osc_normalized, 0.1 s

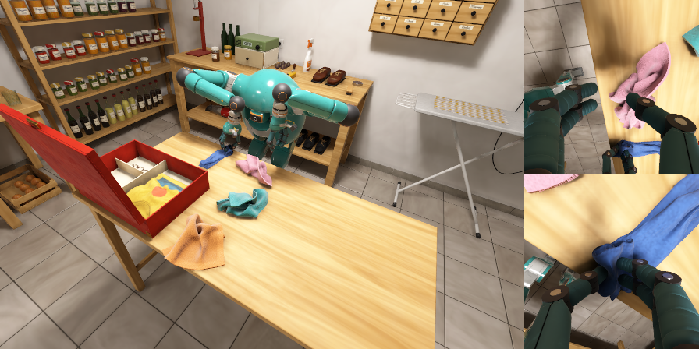R 438 7 25, 15 -14 -98, 72 -66 20, 11, tips 0 -14 146, 12 14 147, -12 15 146. L 443 273 140, -1 -1 -100, 99 -17 -1, 35, tips 0 27 145, 12 -25 147, -12 -26 147. Base. Camera 1271 660 714, -68 -37 -63, -51 86 5

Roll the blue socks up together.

[0.003, 0.000, 0.001, -0.002, -0.004, 0.001, 1.00, 0.000, 0.006, -0.002, 0.000, -0.011, -0.002, 0.000, -0.008, 0.000, 0.000, 0.000, 0.000, 0.000, 0.000, 0.000, 0.45, 0.000, 0.000, 0.000, 0.000, 0.000, 0.000, 0.000, 0.000, 0.000, 0.000, 0.000, 0.000]
